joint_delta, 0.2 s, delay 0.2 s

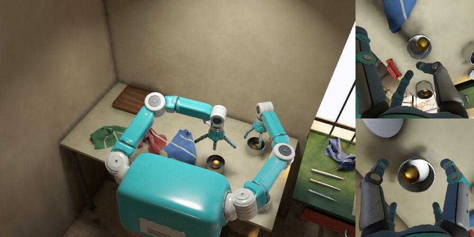R joints 85 42 -64 56 -96 94 105, 616 -263 104, 0 -1 -100, -27 96 -2, 124, tips 0 -69 123, 68 0 123, 0 68 123, -69 0 123. L joints 117 19 -81 81 -67 85 95, 397 -72 198, 0 0 -100, 98 18 0, 13, tips 0 13 123, 96 0 109, 0 -13 123, -96 0 109. Torso joints 335. Base. Camera -667 -269 1460, 66 24 -71, 35 -94 0

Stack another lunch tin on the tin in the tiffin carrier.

R480495497504496480503475t500515502i480500503m500480503r520500503 L500500500500500500500499t500499500i500500500m500500500r500500500 B500500500
